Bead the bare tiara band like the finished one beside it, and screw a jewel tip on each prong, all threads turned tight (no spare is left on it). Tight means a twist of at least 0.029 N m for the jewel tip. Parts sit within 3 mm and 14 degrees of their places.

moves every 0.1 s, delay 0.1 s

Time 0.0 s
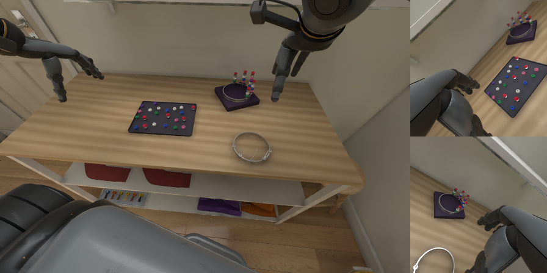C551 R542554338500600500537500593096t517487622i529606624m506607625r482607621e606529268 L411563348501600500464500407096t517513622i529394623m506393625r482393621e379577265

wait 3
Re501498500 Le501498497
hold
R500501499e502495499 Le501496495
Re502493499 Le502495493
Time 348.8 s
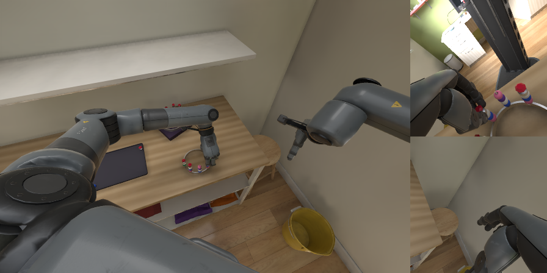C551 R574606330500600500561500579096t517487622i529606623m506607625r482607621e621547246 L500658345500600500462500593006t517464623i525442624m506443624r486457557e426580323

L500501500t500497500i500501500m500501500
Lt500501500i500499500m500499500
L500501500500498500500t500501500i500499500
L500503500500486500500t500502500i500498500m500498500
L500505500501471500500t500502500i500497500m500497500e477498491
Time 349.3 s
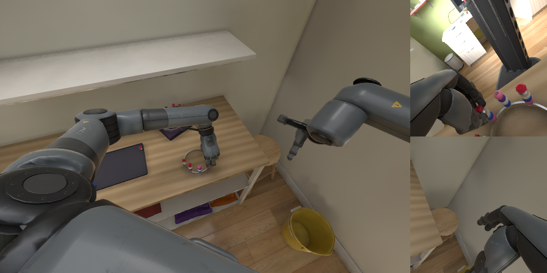C551 R574606330500600500561500579096t517487622i529606623m506607625r482607621e621547246 L500658345500600499459501591009t517466624i525440624m506442624r486457557e426580323

L499504500501458500500t500505500i500495500m500494500r500501501e466495486
L499501500500450500500t500505499i500495500r500501505e461493482
L499499500500450499500t500503499i500497500r500502506
L499499500501454499500t500501500r500502506
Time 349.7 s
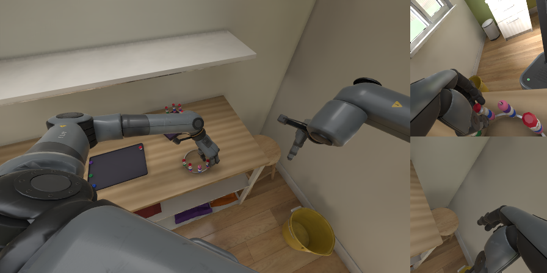C551 R574606330500600500561500579096t517487622i529606623m506607625r482607621e621546245 L500659345499600500412499547019t517471623i525435625m506436624r487459560e413579318

L501499499501456499500i500501500r500501505e474503477
L502498499500458499500e478516471
L502498498500458499500
L502498498501456499500r500500501
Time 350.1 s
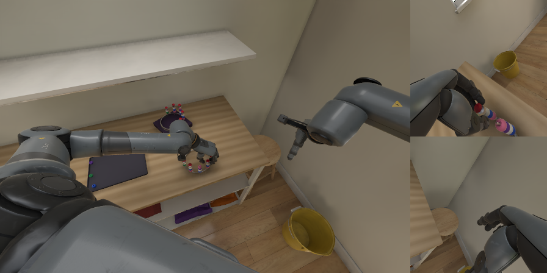C551 R574606330500600500561500579096t517487622i529606623m506607625r482607621e621546246 L499660345499600499401498484020t517471624i525435625m506435624r487460566e402580308

L502498499501454499500
L501498501501451499500
L500498501502448500500
L500498501502446501500
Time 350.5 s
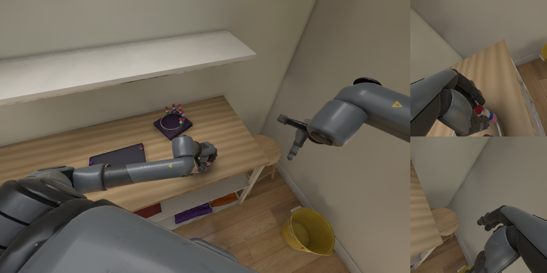C551 R574606330500600500561500579096t517487622i529606623m506607625r482607621e621546246 L499659345500600498436499423020t517471624i525435625m506435624r487460566e402599290

L500499501501445501500e546541471
L501499501501445500500
L501499500501446500500e557527486
L501498499501451501500
